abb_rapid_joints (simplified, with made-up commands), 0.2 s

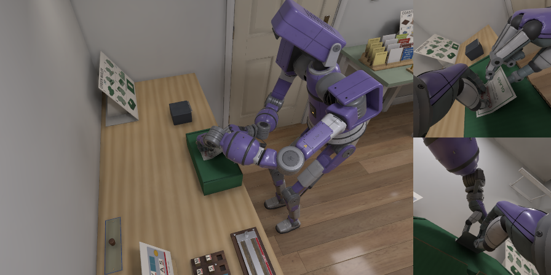R joints 28 14 -50 111 -79 -51 81, 497 -4 942, 88 1 -47, 47 1 88, 17, tips 15 22 124, 15 66 125, 7 43 70, -10 40 64. L joints 87 22 -66 74 84 -64 -38, 559 -4 903, 0 0 -100, -19 98 0, 22, tips 15 -29 125, 21 -67 126, 4 -65 125, -12 -66 122. Torso joints 448. Base. Camera 761 786 1820, -17 -68 -71, -96 27 -2
T_ROB_R: MoveAbsJ [28.0,14.5,-50.0,111.3,-79.1,-51.3,81.3], v10, fine, tool0;
T_ROB_R: g_MoveTo 17.4;
T_ROB_R: Set_thumb [14.9,22.0,124.4];
T_ROB_R: Set_index [15.2,65.9,125.0];
T_ROB_R: Set_middle [6.5,42.8,70.0];
T_ROB_R: Set_ring [-10.4,40.0,64.5];
T_ROB_L: MoveAbsJ [87.1,22.4,-66.0,73.9,84.3,-64.1,-38.1], v10, fine, tool0;
T_ROB_L: g_MoveTo 22.2;
T_ROB_L: Set_thumb [14.9,-28.7,124.7];
T_ROB_L: Set_index [21.2,-66.6,125.7];
T_ROB_L: Set_middle [4.0,-65.2,125.0];
T_ROB_L: Set_ring [-12.3,-66.2,121.6];
Set_torso [448.1];
Set_base [0.0,0.0,0.0];

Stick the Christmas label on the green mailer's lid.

T_ROB_R: MoveAbsJ [27.0,14.7,-50.1,114.1,-78.1,-51.8,78.8], v60, fine, tool0;
T_ROB_R: g_MoveTo 3.9;
T_ROB_R: Set_thumb [14.7,25.7,123.5];
T_ROB_R: Set_index [14.9,66.3,125.0];
T_ROB_R: Set_middle [6.5,42.5,71.8];
T_ROB_R: Set_ring [-10.4,40.1,65.6];
T_ROB_L: MoveAbsJ [86.6,22.6,-66.2,73.7,84.1,-63.7,-38.4], v30, fine, tool0;
T_ROB_L: g_MoveTo 23.1;
T_ROB_L: Set_thumb [15.4,-28.8,124.2];
T_ROB_L: Set_index [20.3,-67.1,125.8];
T_ROB_L: Set_middle [3.9,-65.8,125.3];
T_ROB_L: Set_ring [-12.3,-66.4,121.6];
Set_base [0.0,0.2,0.0];
